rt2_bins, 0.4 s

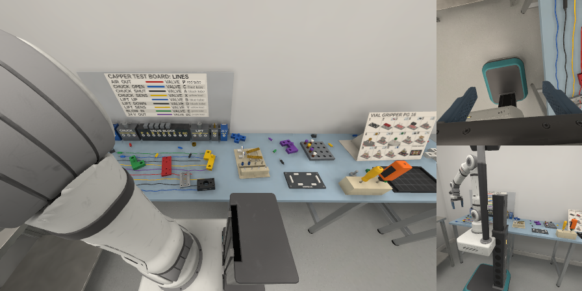R 379 -115 291, 0 0 -100, -10 -100 0, 102. Base. Head -90 46. Camera -76 70 738, 0 -70 -72, -100 0 0

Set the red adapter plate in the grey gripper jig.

0 98 49 131 127 129 82 88 128 128 128 128 128
